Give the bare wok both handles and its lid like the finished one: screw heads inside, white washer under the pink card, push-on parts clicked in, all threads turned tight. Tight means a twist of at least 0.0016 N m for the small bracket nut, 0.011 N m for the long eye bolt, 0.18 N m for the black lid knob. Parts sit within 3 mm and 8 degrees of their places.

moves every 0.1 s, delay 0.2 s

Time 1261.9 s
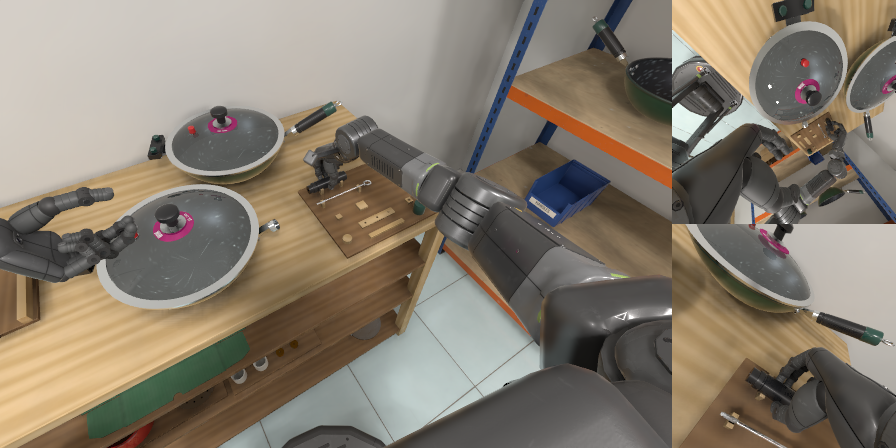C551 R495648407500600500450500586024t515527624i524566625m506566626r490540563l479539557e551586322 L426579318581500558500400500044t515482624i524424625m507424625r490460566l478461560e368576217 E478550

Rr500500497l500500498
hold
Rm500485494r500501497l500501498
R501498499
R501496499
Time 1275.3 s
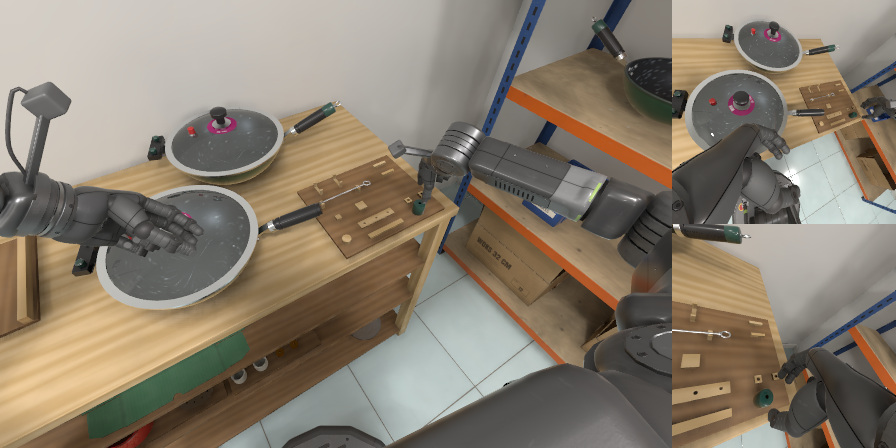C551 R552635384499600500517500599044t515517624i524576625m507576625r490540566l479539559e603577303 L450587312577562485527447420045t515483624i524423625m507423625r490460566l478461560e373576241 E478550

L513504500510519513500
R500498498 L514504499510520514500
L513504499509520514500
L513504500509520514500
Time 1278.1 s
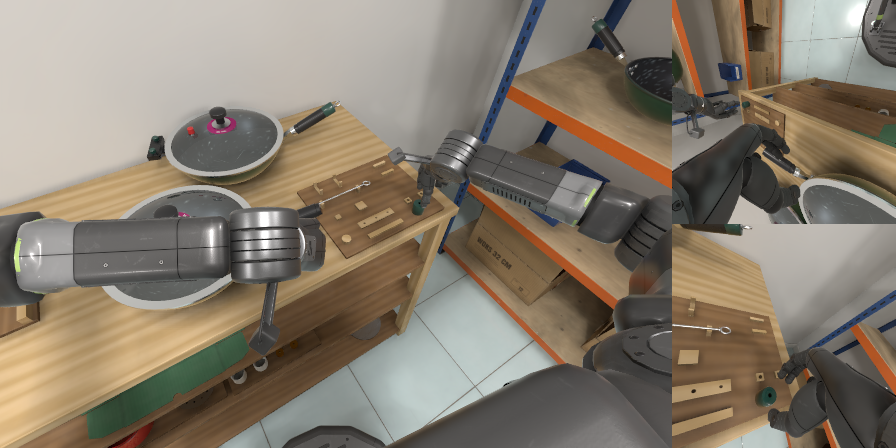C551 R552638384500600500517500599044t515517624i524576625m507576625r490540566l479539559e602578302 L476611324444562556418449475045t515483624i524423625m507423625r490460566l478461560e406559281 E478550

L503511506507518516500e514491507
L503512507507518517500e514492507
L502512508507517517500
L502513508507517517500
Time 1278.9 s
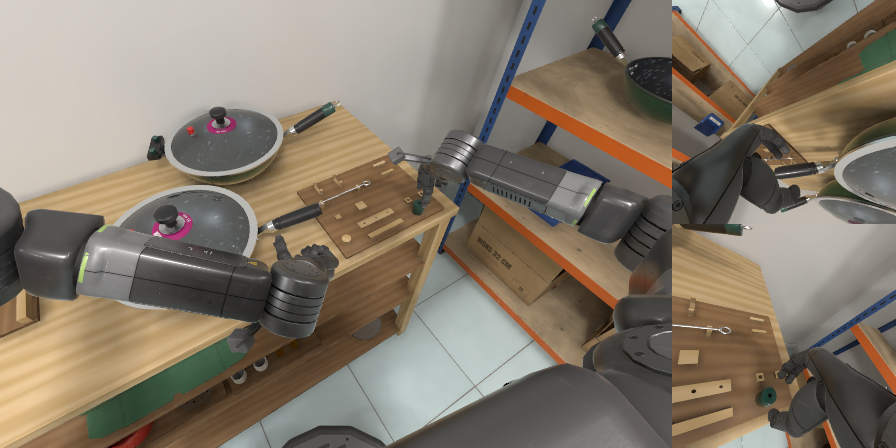C551 R552638384500600500517500599044t515517624i524576625m507576625r490540566l479539559e602578302 L479620332463521590447415498045t515483624i524423625m507423625r490460566l478461560e416555286 E478550

L498513514506513513500e495526494
L496516523504509509500e494529492
L495516526502505505500e497525493
L496512520
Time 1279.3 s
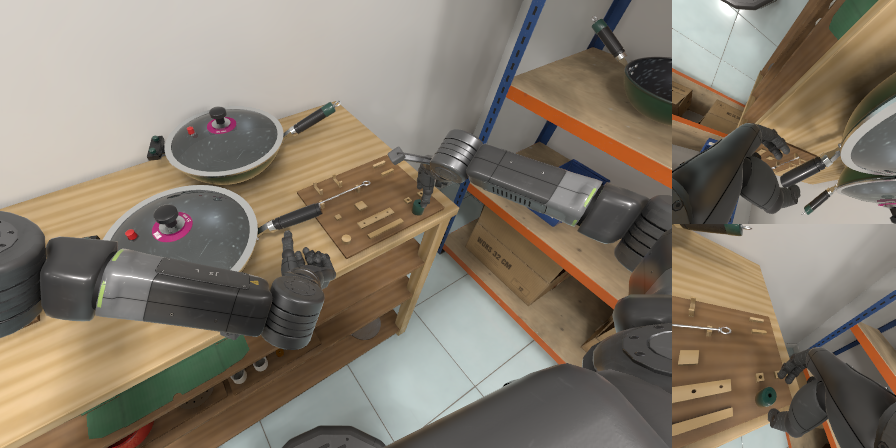C551 R552638384500600500517500599044t515517624i524576625m507576625r490540566l479539559e602578302 L480626338480506598465406499045t515483624i524423625m507423625r490460566l478461560e416563284 E478550

L497506512
L499502504
hold
hold
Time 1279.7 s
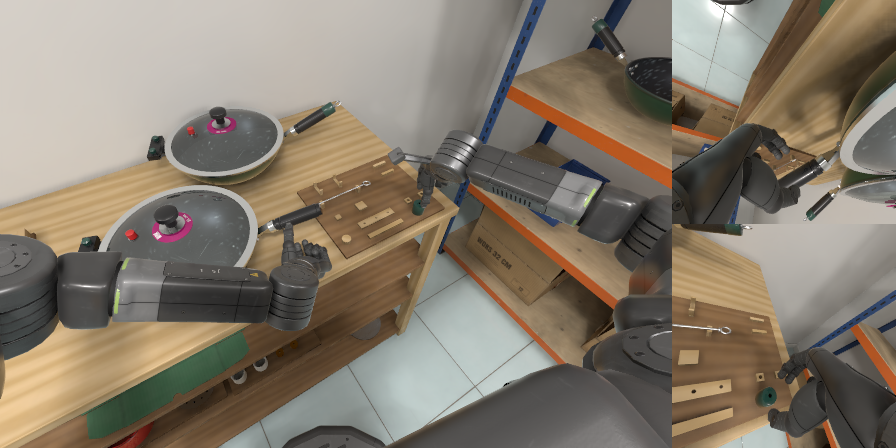C551 R552638384500600500517500599044t515517624i524576625m507576625r490540566l479539559e602578302 L479631346482505598468405499045t515483624i524423625m507423625r490460566l478461560e415570282 E478550

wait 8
R498498499
hold
hold
hold
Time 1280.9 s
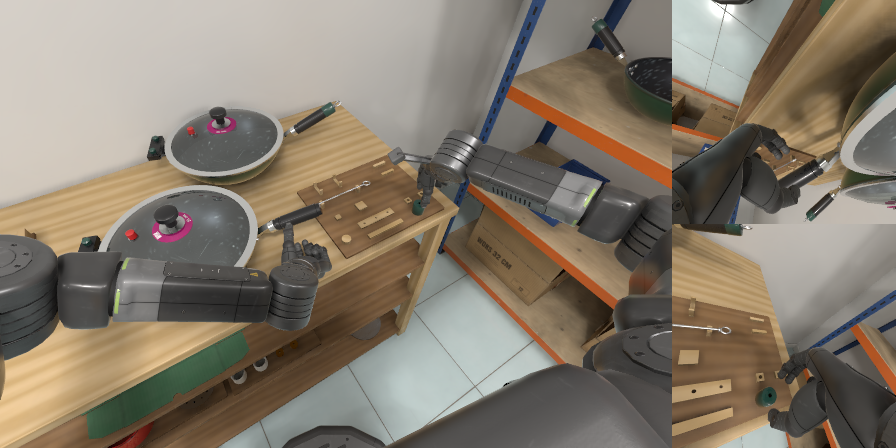C551 R552638384500600500517500599044t515517624i524576625m507576625r490540566l479539559e602578302 L479631346482505598468405499045t515483624i524423625m507423625r490460566l478461560e415570282 E478550

L498499504
L496499509
L495499515500501501500
L494499518500502501500
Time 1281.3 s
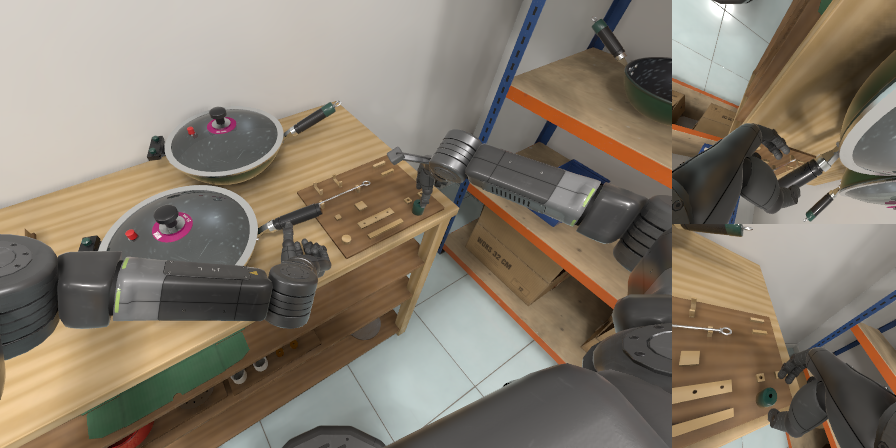C551 R552638384500600500517500599044t515517624i524576625m507576625r490540566l479539559e602578302 L478631348482505598468405499045t515483624i524423625m507423625r490460566l478461560e415570283 E478550

L495499518
L496499515
L497499510
L498499506
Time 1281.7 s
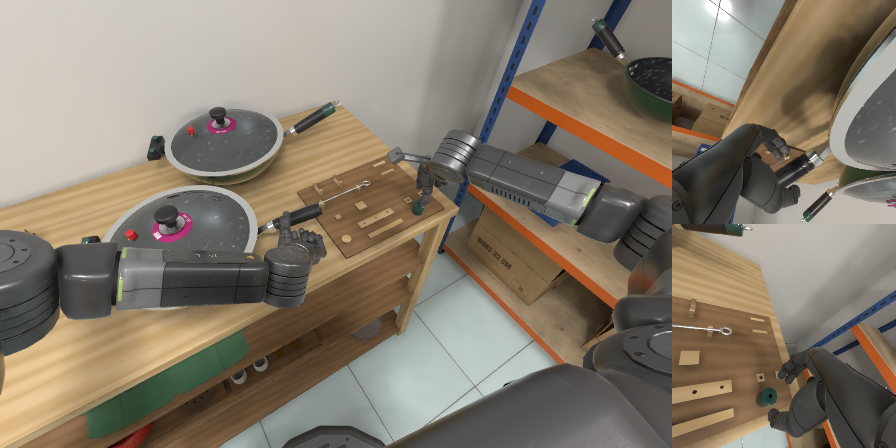C551 R552638384500600500517500599044t515517624i524576625m507576625r490540566l479539559e602578302 L477631355484505599469405500045t515483624i524423625m507423625r490460566l478461560e416569283 E478550

hold
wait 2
L499499499t500495500i500504500m500505500
hold
Li500504500m500505500
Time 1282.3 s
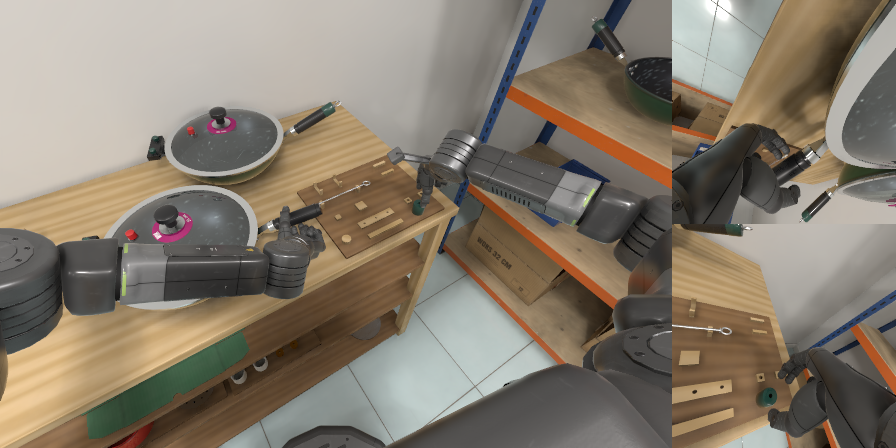C551 R552638384500600500517500599044t515517624i524576625m507576625r490540566l479539559e602578302 L476631358484505599469405500045t515483624i524423625m507423625r490460566l478461560e416569283 E478550

Lt500496500i500504500m500505500
Li500504500m500505500
Lt500497500i500504500m500505500
Lt500496500i500504500m500505500
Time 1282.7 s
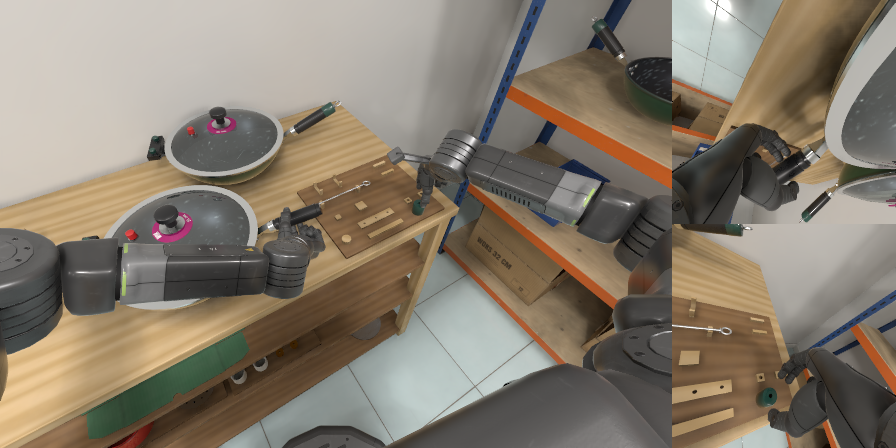C551 R552638384500600500517500599044t515517624i524576625m507576625r490540566l479539559e602578302 L476631358484505599469405500034t515478624i524428625m507429625r490460566l478461560e416569283 E478550

Lt500496500i500504500m500505500
Lt500501500i500504500m499500500
Li500504501m500499500
Lt500494499i500501500m500503499
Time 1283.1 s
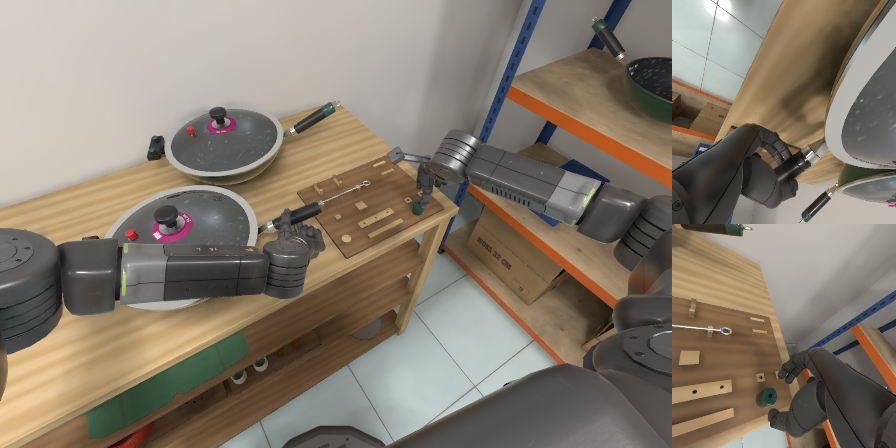C551 R552638384500600500517500599044t515517624i524576625m507576625r490540566l479539559e602578302 L476631358484505599469405500027t515475624i524433625m507434626r490460566l478461560e416569283 E478550

Lt501488498i499503499m500507498r500500498l501499498
Lt501484496i499506497m500508497r500500497
Lr500500497l501499497
Li499507498m499509497r500500497
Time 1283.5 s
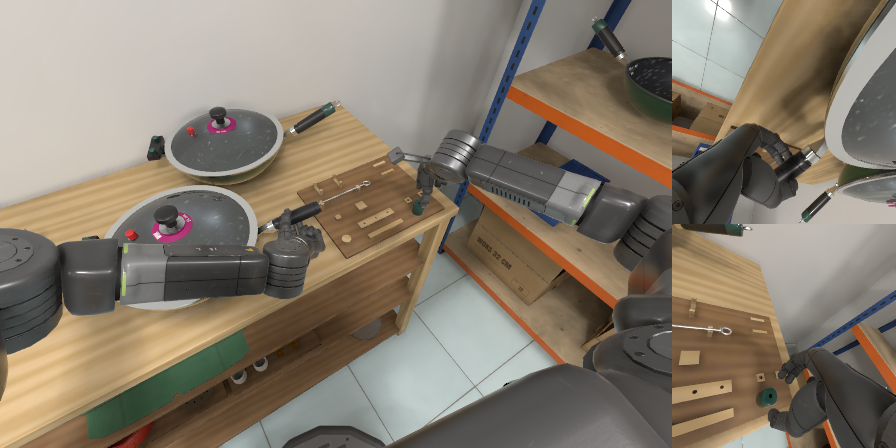C551 R552638384500600500517500599044t515517624i524576625m507576625r490540566l479539559e602578302 L476631358484505599469405500025t515474624i524434626m506434625r490460565l479461559e416569283 E478550

Lr500500497l500500498
Lr500500497l500500498
hold
Lm500508497r500499497l500499498
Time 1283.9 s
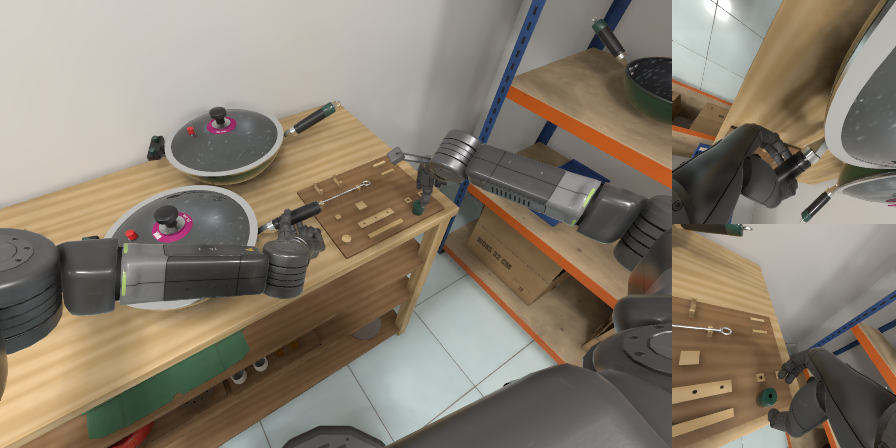C551 R552638384500600500517500599044t515517624i524576625m507576625r490540566l479539559e602578302 L476631358484505599469405500024t515474624i523434625m506435625r490460562l479460556e416569283 E478550

hold
Lr500499498l500499498
hold
L499499498501500498500r499499498l500499498
L499498498501500497500
L498497499501499495500
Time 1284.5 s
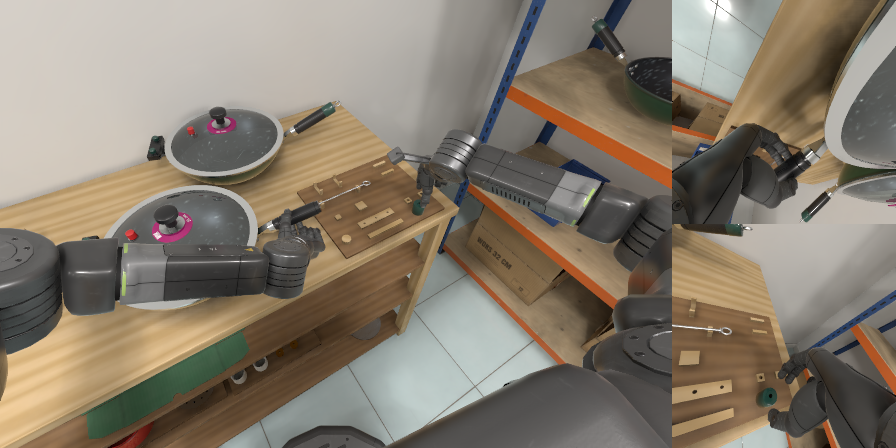C551 R552638384500600500517500599044t515517624i524576625m507576625r490540566l479539559e602578302 L476631358484505599469405500024t515474624i523434625m506435625r491459558l478459552e416569283 E478550

L498497499501499494500r500498499
L498497499501500494500
L498497499501500494500
L498497499501499494500
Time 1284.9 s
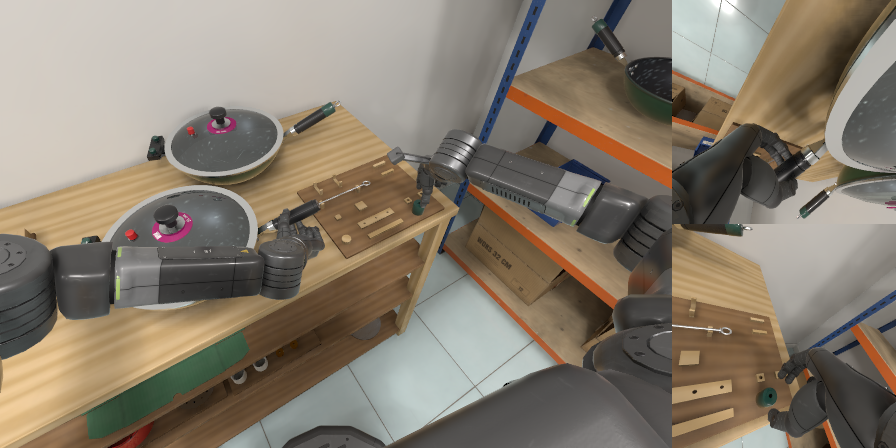C551 R552638384500600500517500599044t515517624i524576625m507576625r490540566l479539559e602578302 L476631358484505599462407498024t515474624i523434625m506435625r490457556l478458551e414570282 E478550

L498497499501499494500
L498497499501500495500
hold
L499499499501500499500
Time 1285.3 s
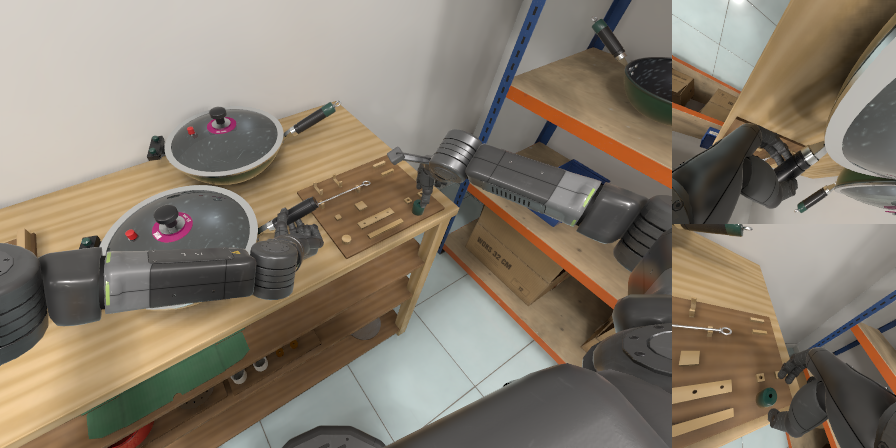C551 R552638384500600500517500599044t515517624i524576625m507576625r490540566l479539559e602578302 L475630358483505598454411497024t515474624i523434625m506435625r490457555l478458551e411572280 E478550

hold
hold
hold
hold
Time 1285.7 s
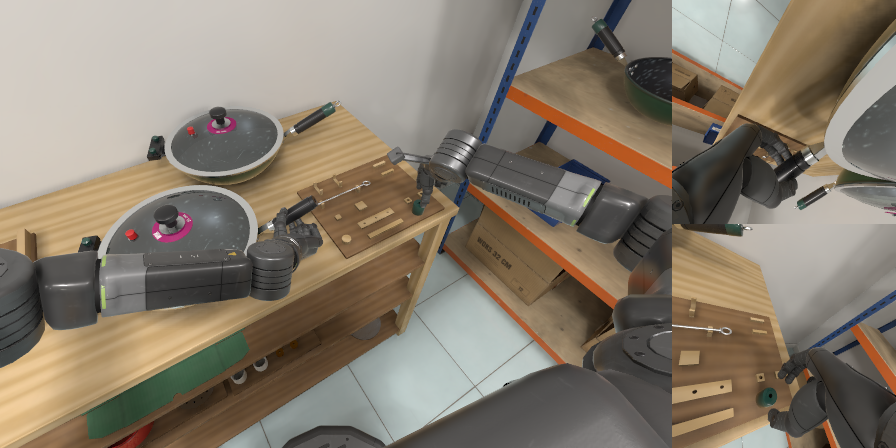C551 R552638384500600500517500599044t515517624i524576625m507576625r490540566l479539559e602578302 L475630358484505599453412496024t515474624i523435625m506435625r490457555l478458551e411572280 E478550

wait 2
R500503499
R500508499
R500514499
R499515500 Lt501485497i500505499
R499514500
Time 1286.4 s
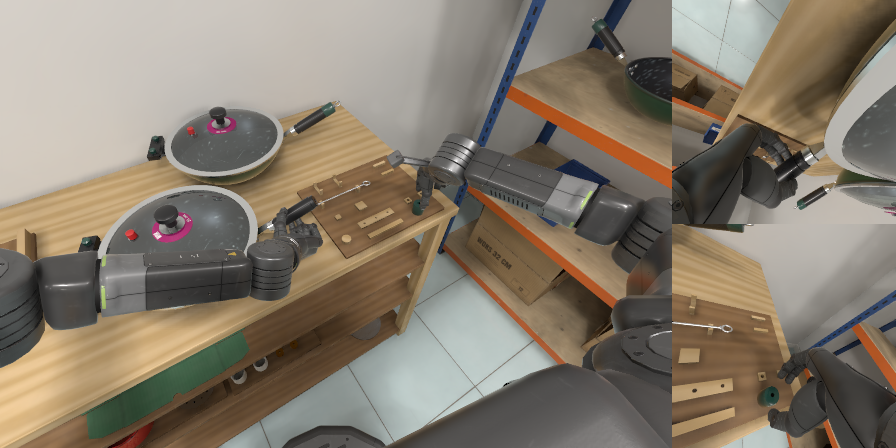C551 R552640384500600500517500599044t515517624i524576625m507576625r490540566l479539559e602579302 L475630358484505599453412496024t515474624i523435625m506435625r490457555l478458551e411572280 E478550

R499511499
R500508499
R499504499
R499501499
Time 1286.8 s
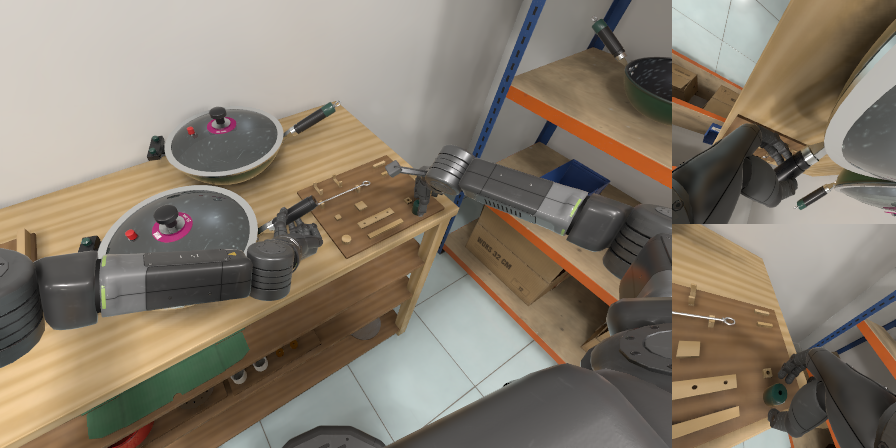C551 R552647384500600500517500599044t515517624i524576625m507576625r490540566l479539559e600582302 L475630358484505599453412496024t515474625i524434625m506435625r490457555l478458551e411572280 E478550

hold
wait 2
Rt500505500i500495500m500495500
hold
Rt500505500i500495500m500495500
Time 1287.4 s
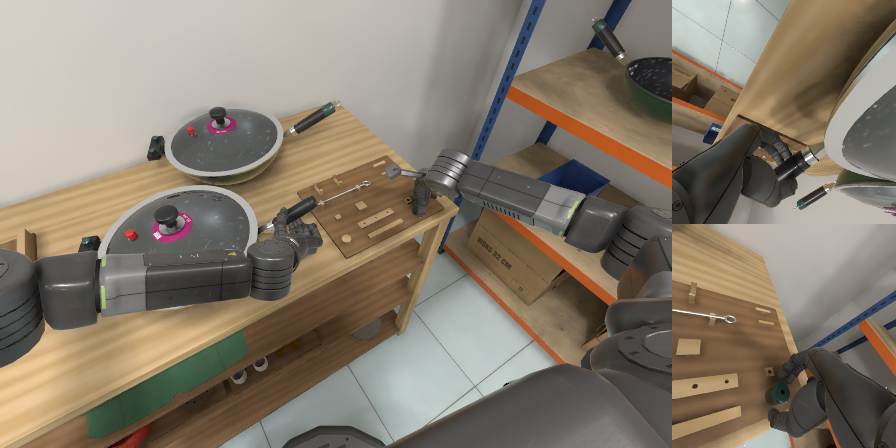C551 R552647385500600500517500599044t515517624i524576625m507576625r490540566l479539559e600583302 L475630358483505599453412496024t515474625i524434625m506435625r490457555l478458551e411572280 E478550

Rt500504500i500495500m500495500
Rt500504500i500495500m500495500
Rt500504500i500495500m500495500
Rt500504500i500495500m500495500
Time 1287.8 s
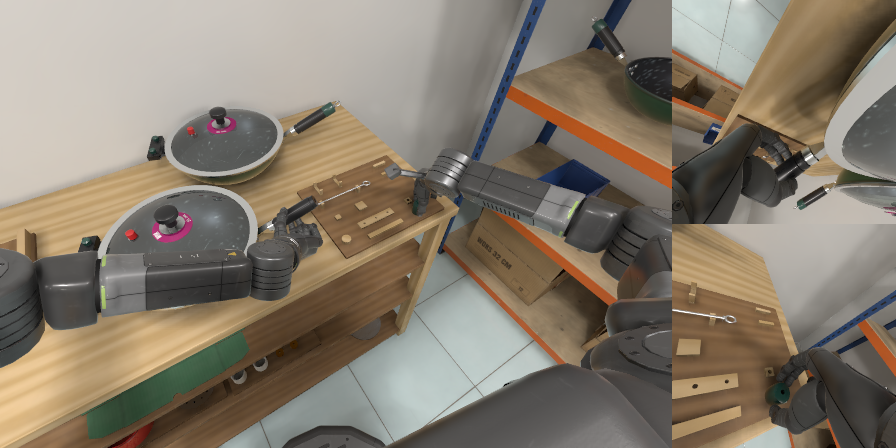C551 R552647384500600500517500599032t515523624i524570625m507570625r490540566l479539559e600583302 L475630358483505599453412496024t515474625i524434625m506435625r490457555l478458551e411572280 E478550

Rt500499500i500499500m500495500
Rt501503499i500498499m500499499
Rt501510498i499495499m499497498r500500498l500500499
Rt501517496i499493498m499495497r500500497l501500497
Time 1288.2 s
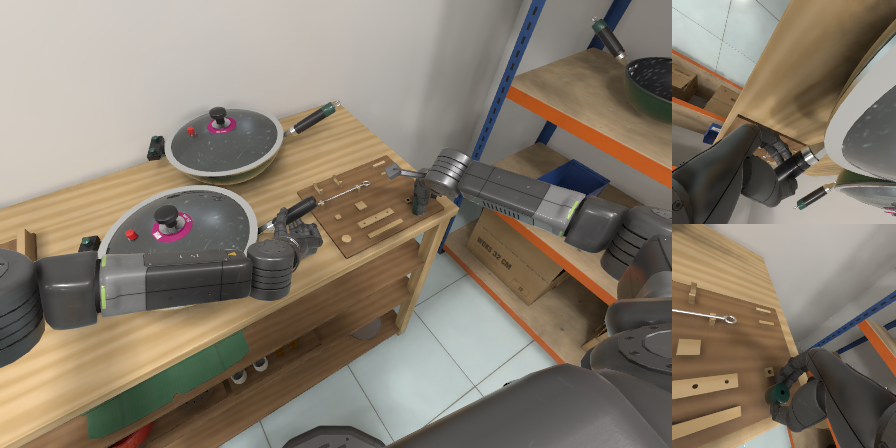C551 R552647385500600500517500599026t515524625i524566626m507565626r490540566l479539559e600583302 L475630358483505599453412496024t515474625i524434625m506435625r490457555l478458551e411572280 E478550

Rt501513497i499494498m500495498
Ri499493498m500494498r500500497l501501497
Rt501512497r500500497
Rt501513497l500500498
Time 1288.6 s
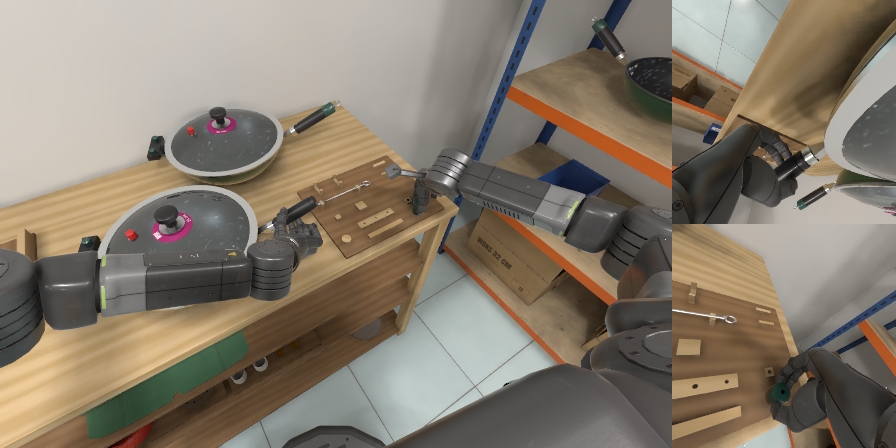C551 R552647385500600500517500599024t515526624i524565625m506564625r490540563l479539557e600583302 L475630358483505599453412496024t515474625i524434625m506435625r490457555l478458551e411572280 E478550

Ri499492498r500500497l500500498
Rt501514497l500500498
Rr500501497l500501498
Rl500501498
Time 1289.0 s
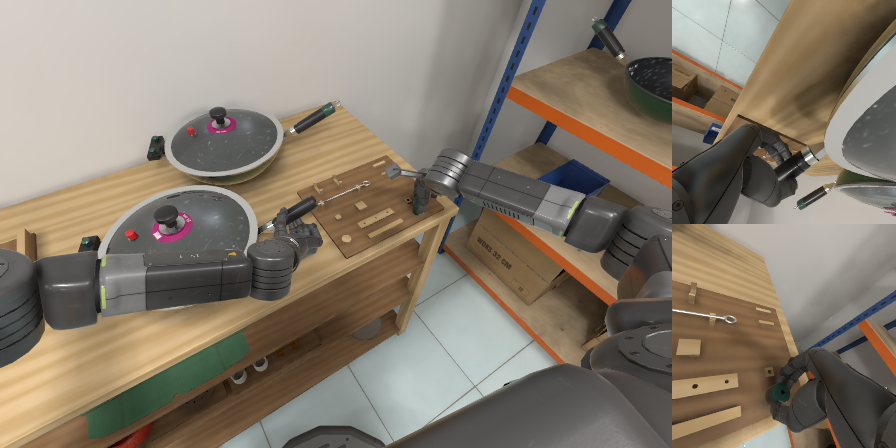C551 R552647384500600500517500599024t515526624i524565625m506564625r491540560l479540554e600583302 L475630358483505599453412496024t515474625i524434625m506435625r490457555l478458551e411572280 E478550

R500497499t502515496m500493498r499501498
R500494499r499501499l500501499
R500487499i498491498
R499480498t501516496r500502499
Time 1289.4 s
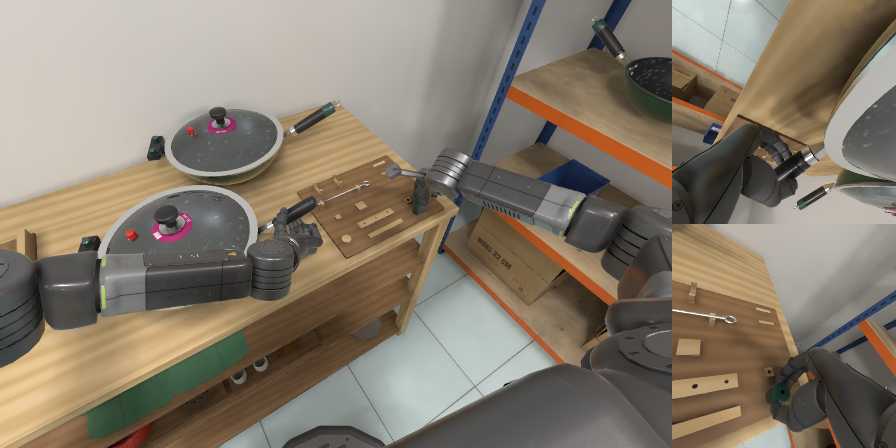C551 R552647385500600500517500599024t515526624i524565625m506564625r490541557l479541552e600583302 L475630358483505599453412496024t515474625i524434625m506435625r490457555l478458551e411572280 E478550

R497473498499498501500 Lt502485496
R494467497498496503500
R489469495495492506500t502517495m500492497e507484502
R485474493493488509500i499490497
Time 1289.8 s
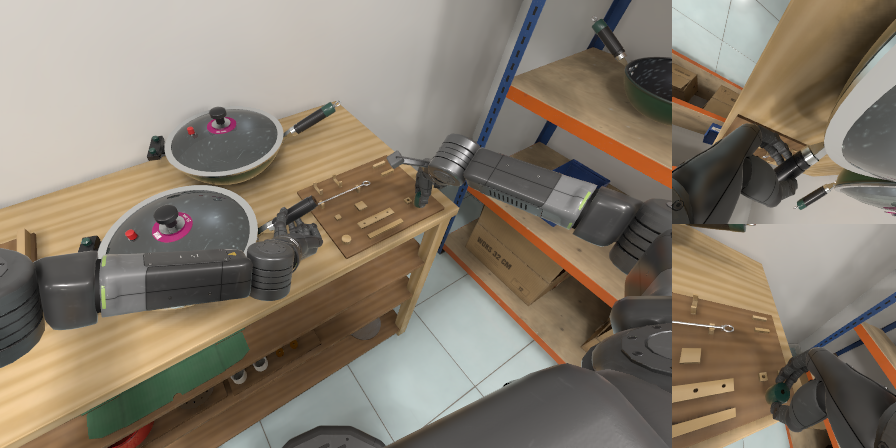C551 R551639384499600499515501599024t514526624i524565626m506564625r490543556l478542551e602580302 L475630358483505599453412496024t515474624i524434625m506435625r490457555l478458551e411572280 E478550

R481480492492485511500
R479483491493485512500
R479484491494485513500
R479484491495485515500
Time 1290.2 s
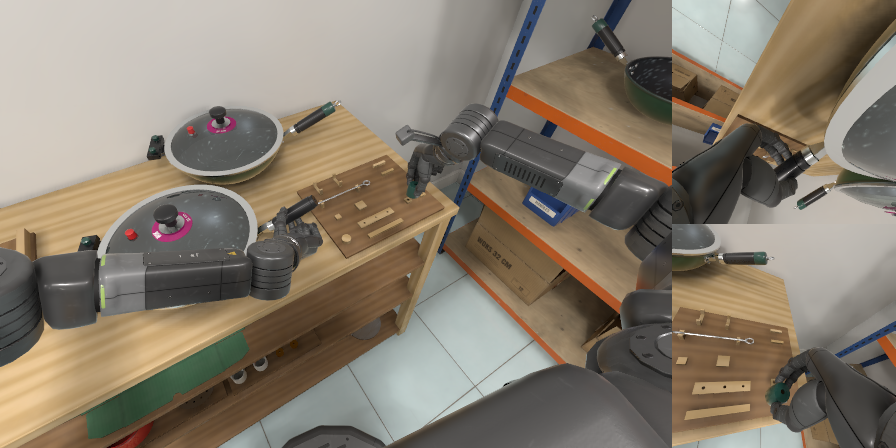C551 R544629381487598488497511599023t515526624i524565626m507564625r490543556l478542551e604574303 L475629358483505599453412496024t515473624i524434625m506435625r490457555l478458551e411572280 E478550

R479485491496486516500
R480487491497487516500
R479488490499487516500
R479489489500487517500
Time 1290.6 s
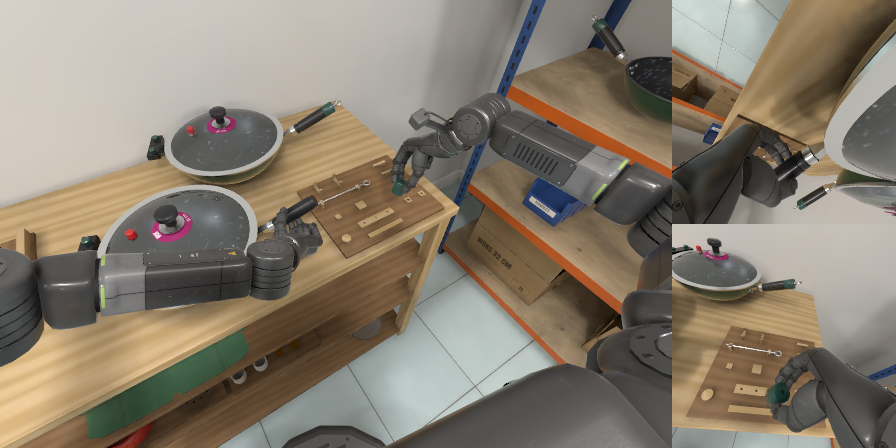C551 R535623378470593478473514595023t515526624i524565626m507564625r490543556l478542551e604574303 L475629358483505599453412496024t515473624i524434625m506435625r490457555l478458551e411572280 E478550

R479490489501489518500
R479491489502490519500
R478492489504491519500
R477492489505493519500
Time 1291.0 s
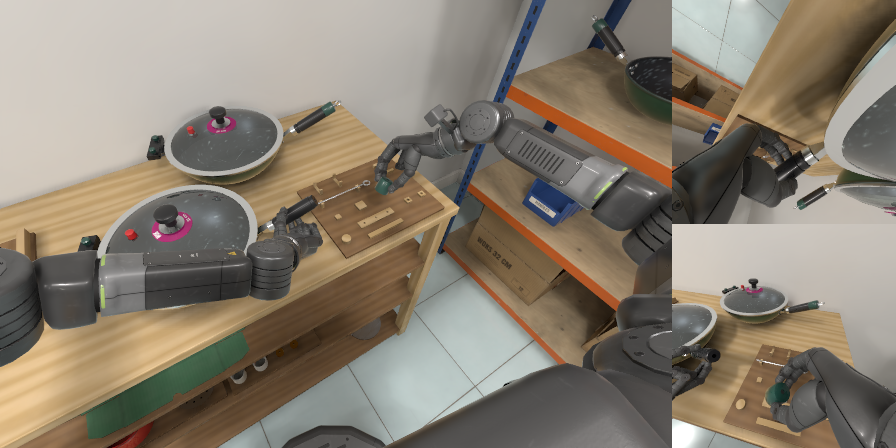C551 R526618374452583471455505589023t515526624i524565626m507564625r490543556l478542551e604576302 L475629358484505599453412496024t515473624i524434625m506435625r490457555l478458551e411572280 E478550

R477494489506495520500
R478495488506497520500
R478496488507499519500
R478496488508500519500
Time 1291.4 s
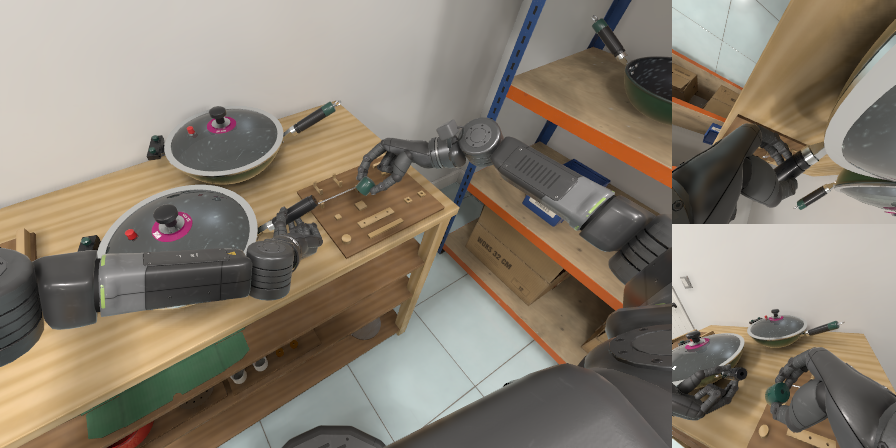C551 R516615370433569472448484584023t515526624i524565626m507564625r490543556l478542551e603584299 L475629358484505599453412496024t515473624i524434625m506435625r490457555l478458551e411572280 E478550

R479499489508502517500
R480501489507503515500
R480502490505502511500
R481505493503501505500e488514495
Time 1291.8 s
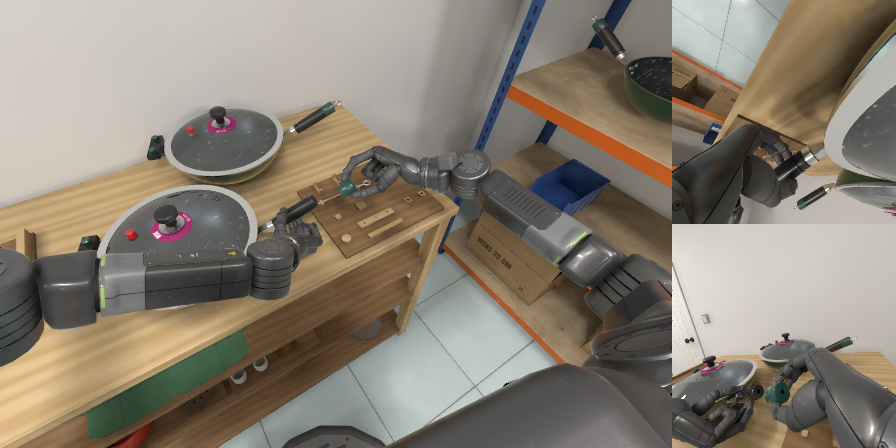C551 R506614366417553480456462581023t515526624i524565626m507564625r490543556l478542551e599596292 L475629358484505599453412496024t515473624i524434625m506435625r490457555l478458551e411572280 E478550

R484506495501501502500
R490504497
R495502498
hold
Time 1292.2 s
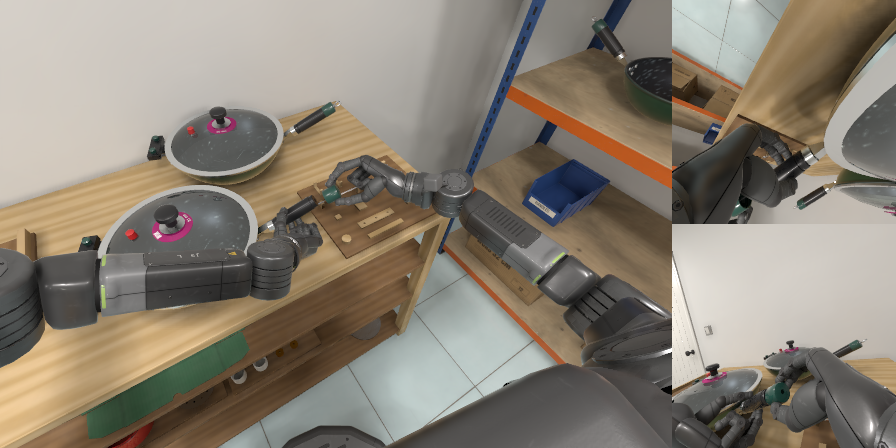C551 R499616364413547484461456581023t515526624i524565626m507564625r490543556l478542551e594604289 L475629358484505599453412496024t515473624i524434625m506435625r490457555l478458551e411572280 E478550

hold
R499499498
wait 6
R498499499 L499499498501501500500
R496500498 L499499497501503500500
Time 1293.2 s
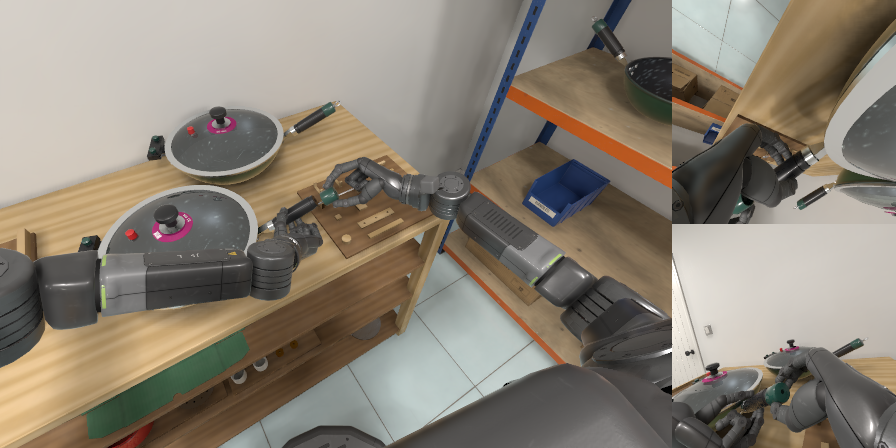C551 R499617364413547484461456581023t515526624i524565626m507564625r490543556l478542551e593605289 L475629358484505599453412496024t515473624i524434625m506435625r490457555l478458551e411572280 E478550

R495501498 L499499497502504500500
R496500498 L499499497502503501500
R498500498
R499499498
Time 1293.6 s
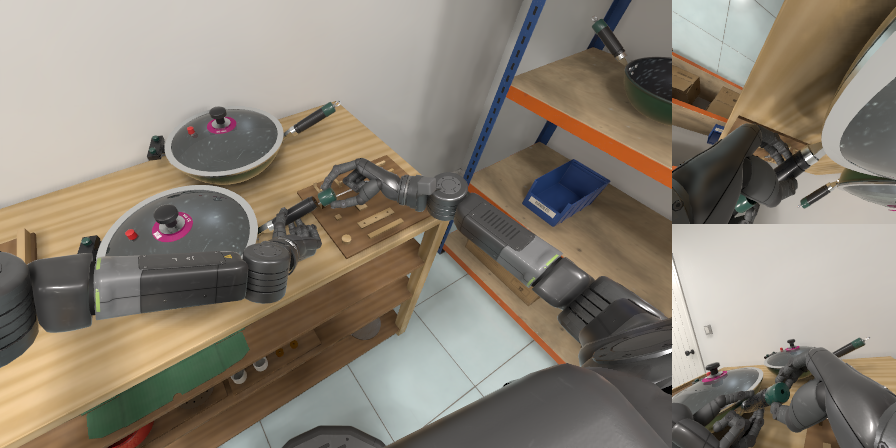C551 R497617364413547484461456581023t515526624i524565626m507564625r490543556l478542551e592605289 L475629358487503599453412496024t515473624i524434625m506435625r490457555l478458551e409572279 E478550

hold
hold
Lt503484496i499505499m499510497
hold
hold
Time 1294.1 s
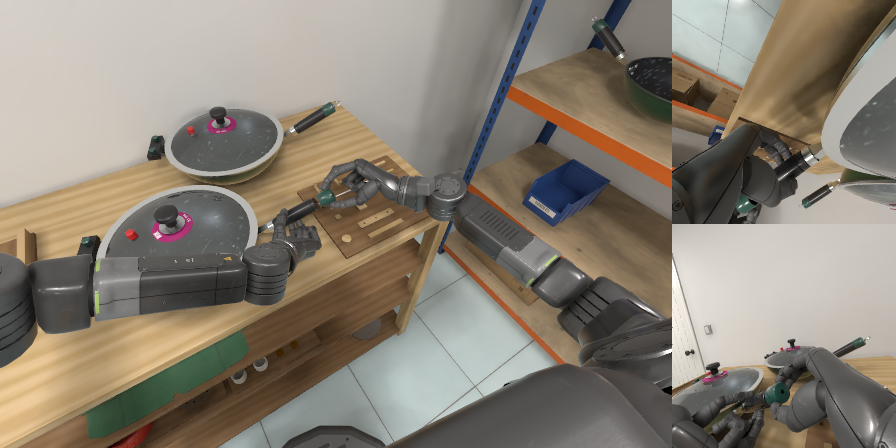C551 R497618364413547484461456581023t515526624i524565626m507564625r490543556l478542551e592605289 L475630357488502599454411496024t515473624i524434625m506435625r490457555l478458551e409572279 E478550

hold
R498498499501500497500 L499499499
R497497498501500495500
R496496498502500492500
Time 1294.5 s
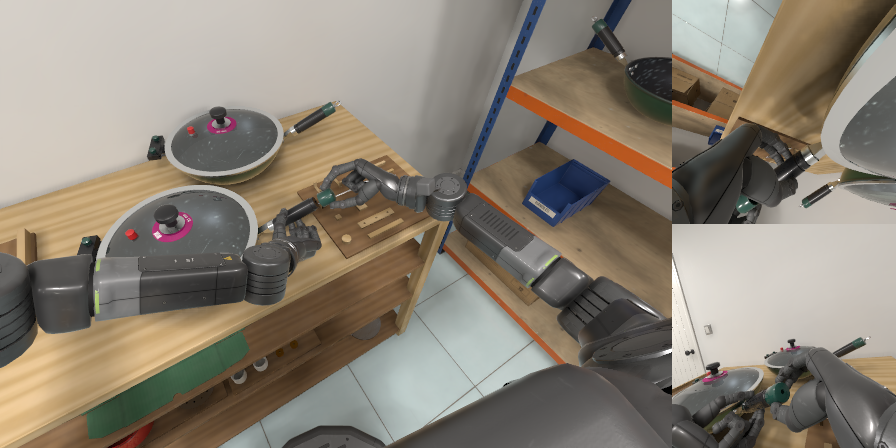C551 R497618364413547484461456581023t515526624i524565626m507564625r490543556l478542551e592605289 L475630358488502599454411496024t515473624i524434625m506435626r490457555l478458551e409572279 E478550

R495496498502500489500
R494496498502500488500
R493496498502500490500t503517496m499492497
R494499498502500494500
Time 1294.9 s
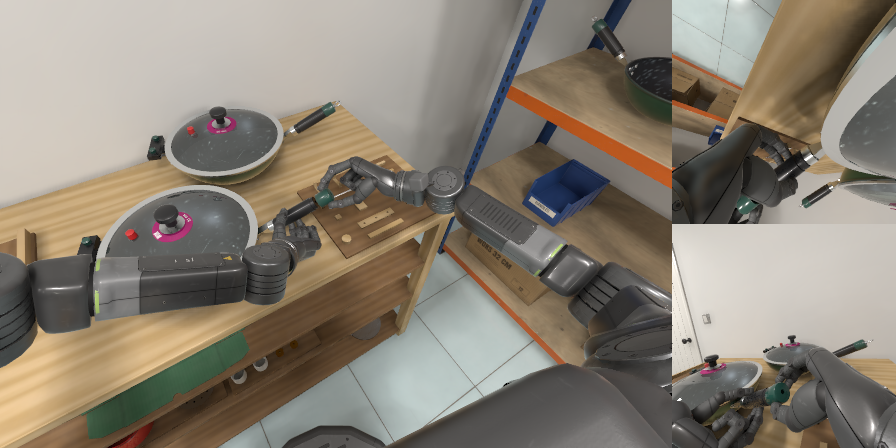C551 R496617364419557485456459580023t515526624i524565626m507564625r490543556l478542551e595599293 L475630358488502599454411496024t515473624i524434625m506435626r490457555l478458551e409572279 E478550

R495502498
R497504498499500503500
R499505498498499508500
R499506498498499511500 Lt501484496m500510496
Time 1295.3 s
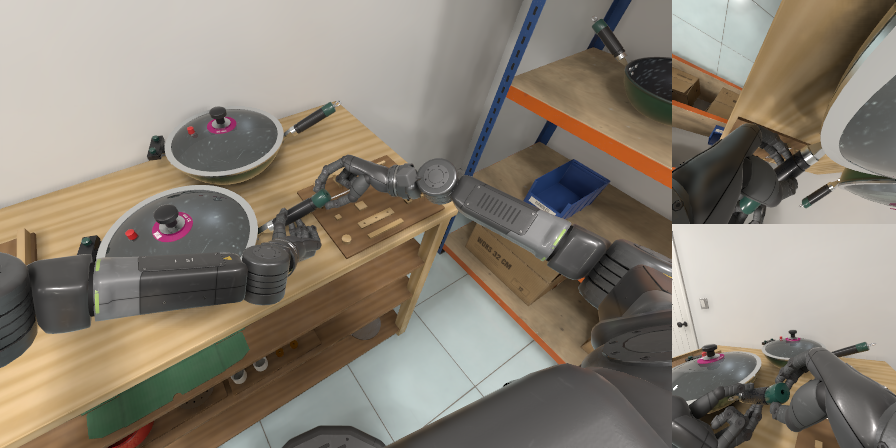C551 R494617363425564486452461579023t515526624i524565625m506564625r490543556l478542551e597594297 L475630358488502599454411496024t515473624i524434625m506435626r490457555l478458551e409572279 E478550

R499505498498500511500
R498504497498500509500
R498503497498500507500
R498502497499500504500
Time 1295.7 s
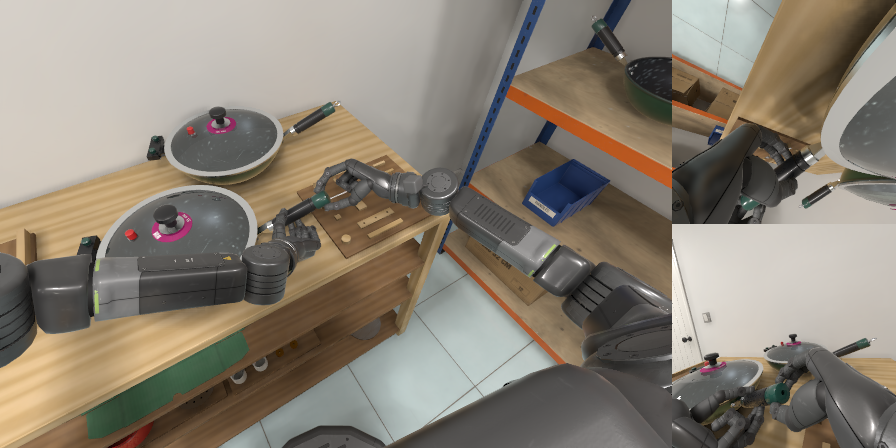C551 R494619364416552484458457580023t515526625i524564625m506563625r490543556l478542551e591604291 L475630358488502599454411497024t515473624i524434625m506435626r490457555l478458551e409572279 E478550

hold
hold
R497500498
hold
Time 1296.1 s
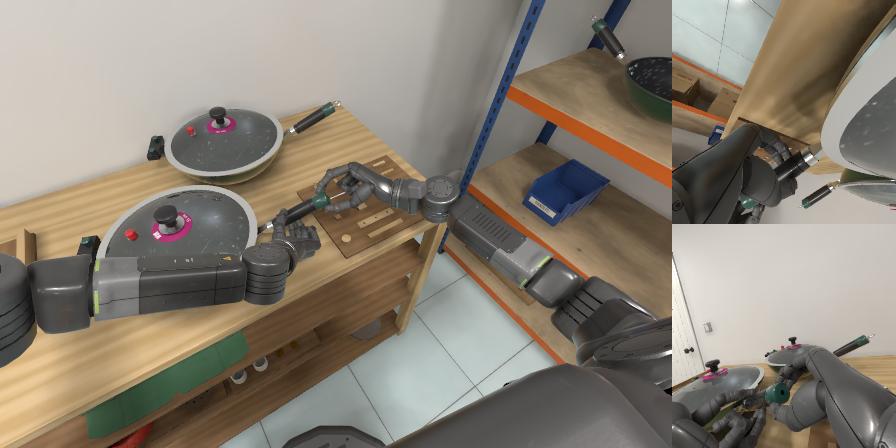C551 R494619364414548484461456581023t515526625i524564625m506563625r490543556l478542551e590606290 L475630358488502599454411497024t514473624i524434625m506435626r490457555l478458551e409572279 E478550

Rt501518495m500494498
hold
hold
R499499498
R500499499
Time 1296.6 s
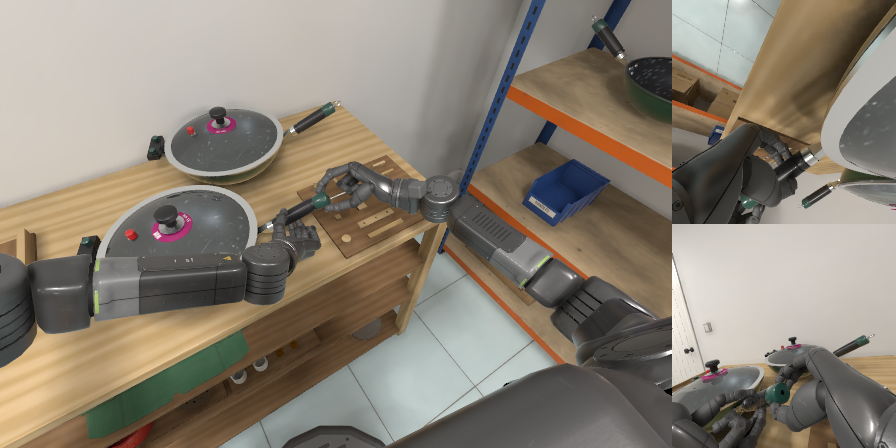C551 R494619364414548484461456581023t515526624i524564625m506563625r490543556l478542551e590606290 L475630358488502599454411497024t514473624i524434625m506435626r490457555l478458551e409572279 E478550

R501498499
R501497500
hold
R501498499
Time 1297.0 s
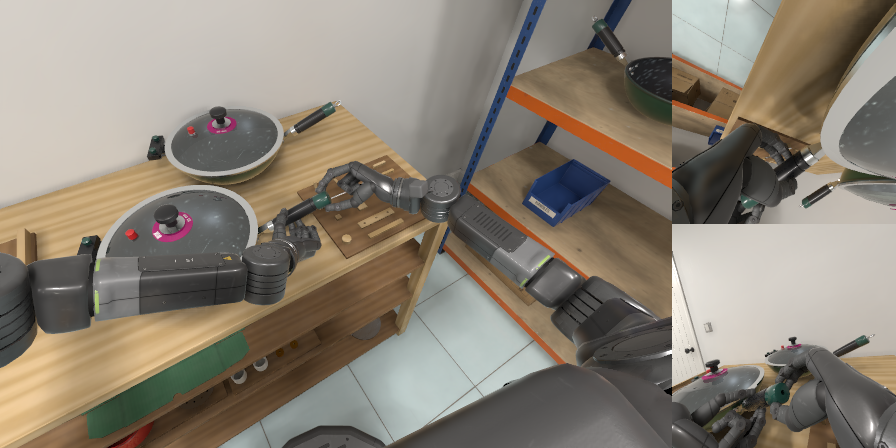C551 R495619364414548483460456581023t515526624i524564625m506564625r490543556l478542551e590606290 L475630358488502599454411496024t514473624i524434626m506435626r490457555l478458551e409572279 E478550

hold
hold
R499498499
hold
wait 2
